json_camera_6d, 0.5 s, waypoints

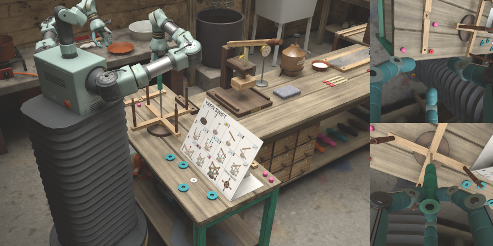R -126 -285 1884, -1 84 55, 40 50 -77, 17, tips 0 -17 145, 12 8 146, -17 8 146. L -465 -465 2229, 40 90 14, 83 -30 -46, 50, tips 0 33 147, 29 -16 146, -29 -17 146. Base. Camera 1959, -1 -83 -56
{"right": {"position": [-0.126, -0.285, 1.884], "rotation": [0.918, -0.207, 0.339, 0.397, 0.505, -0.767], "gripper": 0.017, "thumb": [0.000, -0.017, 0.145], "index": [0.012, 0.008, 0.146], "middle": [-0.017, 0.008, 0.146]}, "left": {"position": [-0.465, -0.465, 2.229], "rotation": [0.377, -0.300, 0.876, 0.834, -0.303, -0.462], "gripper": 0.050, "thumb": [0.000, 0.033, 0.147], "index": [0.029, -0.016, 0.146], "middle": [-0.029, -0.017, 0.146]}, "base": [0.000, 0.000, 0.000]}

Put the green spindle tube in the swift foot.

{"right": {"position": [-0.126, -0.273, 1.891], "rotation": [0.918, -0.207, 0.339, 0.397, 0.504, -0.767], "gripper": 0.020, "thumb": [0.000, 0.009, 0.129], "index": [-0.021, -0.008, 0.119], "middle": [0.019, -0.012, 0.116]}, "left": {"position": [-0.466, -0.465, 2.229], "rotation": [0.376, -0.300, 0.876, 0.834, -0.302, -0.462], "gripper": 0.051, "thumb": [0.000, 0.034, 0.147], "index": [0.029, -0.017, 0.146], "middle": [-0.030, -0.017, 0.147]}, "base": [0.000, 0.000, 0.000]}
